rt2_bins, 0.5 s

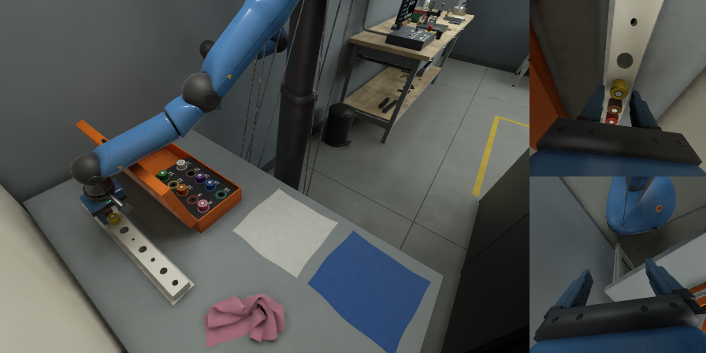R 190 -211 132, 0 0 -100, 0 100 0, 94. L 657 243 69, 11 -24 -97, 91 42 0, 45. Base. Camera 468 866 701, -33 -64 -69, -90 43 4

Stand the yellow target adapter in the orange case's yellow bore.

0 128 128 128 128 128 128 0 128 128 119 128 128 128 133 128 128 128
